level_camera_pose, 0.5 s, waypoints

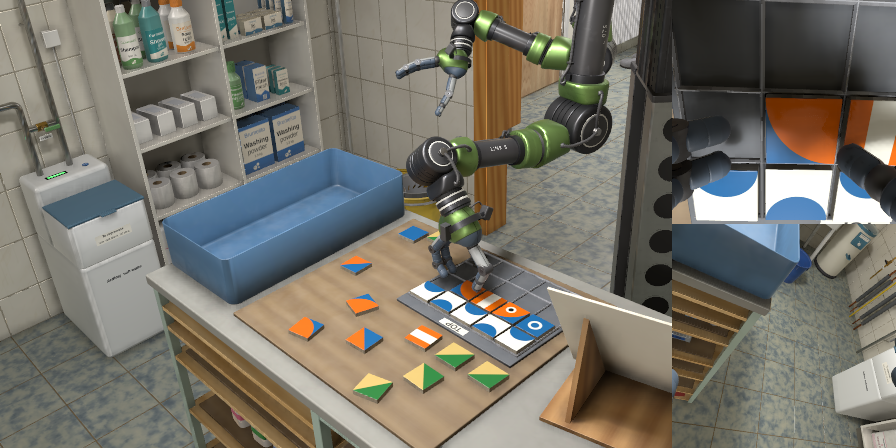R 159 619 1820, -79 50 -34, -60 -58 56, 126, tips 0 -75 146, 12 74 147, -12 74 147. L 164 772 1158, 1 100 -1, 57 -2 -82, 60, tips 0 39 138, 12 -38 139, -12 -38 139. Base. Camera 815, -5 48 88, 100 10 0
R540655705421550466440442556126t500500500i500500500m500500500 L541693540501600499557498418060t500500500i500500500m500500500 B500500500

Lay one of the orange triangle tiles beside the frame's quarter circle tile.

L516687556500600498489498401062t500500501i500498502m500499502
